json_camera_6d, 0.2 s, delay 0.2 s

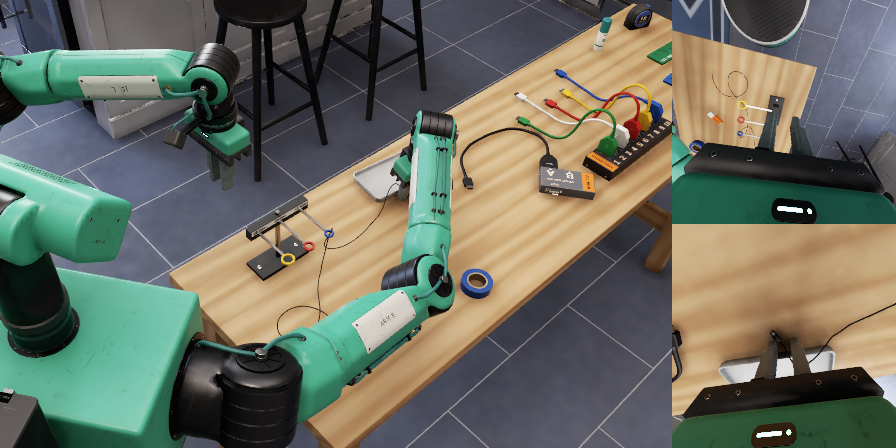R 159 -70 1609, -16 56 81, -81 39 -43, 20. L -193 -78 1233, -4 69 72, -71 -53 47, 20. Base. Camera 1119, 4 -69 -72
{"right": {"position": [0.159, -0.070, 1.609], "rotation": [0.559, 0.732, -0.389, -0.813, 0.393, -0.430], "gripper": 0.020}, "left": {"position": [-0.193, -0.078, 1.233], "rotation": [-0.707, 0.487, -0.513, -0.706, -0.530, 0.469], "gripper": 0.020}, "base": [0.000, 0.000, 0.000]}

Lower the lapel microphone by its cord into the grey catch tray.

{"right": {"position": [0.159, -0.070, 1.609], "rotation": [0.560, 0.731, -0.390, -0.813, 0.395, -0.428], "gripper": 0.000}, "left": {"position": [-0.193, -0.078, 1.234], "rotation": [-0.707, 0.487, -0.513, -0.706, -0.530, 0.469], "gripper": 0.020}, "base": [0.000, 0.000, 0.000]}
